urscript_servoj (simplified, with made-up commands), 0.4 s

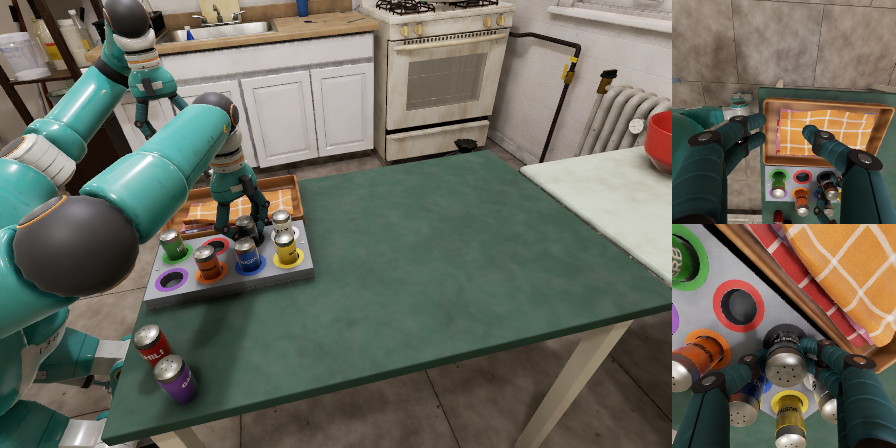R joints 145 38 -85 82 110 -90 30, 525 43 56, -1 0 -100, 71 71 -1, 30, tips 0 -23 145, 12 24 146, -12 23 146. L joints 145 98 -65 120 -54 113 64, 383 282 179, 0 0 -100, 100 1 0, 40, tips 0 29 145, 12 -28 147, -12 -28 146. Torso joints 222. Base. Camera 621 -524 480, 12 78 -61, 98 -20 -6
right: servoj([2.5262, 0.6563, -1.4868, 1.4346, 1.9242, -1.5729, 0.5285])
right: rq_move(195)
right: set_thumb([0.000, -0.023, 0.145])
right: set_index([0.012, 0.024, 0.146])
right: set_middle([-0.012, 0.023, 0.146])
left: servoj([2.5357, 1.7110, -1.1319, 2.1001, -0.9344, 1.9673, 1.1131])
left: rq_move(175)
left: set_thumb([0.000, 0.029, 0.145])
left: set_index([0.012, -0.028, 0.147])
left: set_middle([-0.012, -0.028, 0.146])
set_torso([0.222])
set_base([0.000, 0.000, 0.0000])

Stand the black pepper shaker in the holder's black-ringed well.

right: servoj([2.5233, 0.6565, -1.4872, 1.4378, 1.9218, -1.5697, 0.5308])
right: rq_move(178)
right: set_thumb([0.000, -0.029, 0.145])
right: set_index([0.012, 0.028, 0.146])
right: set_middle([-0.012, 0.027, 0.146])
left: rq_move(174)
left: set_thumb([0.000, 0.029, 0.146])
left: set_middle([-0.012, -0.028, 0.147])
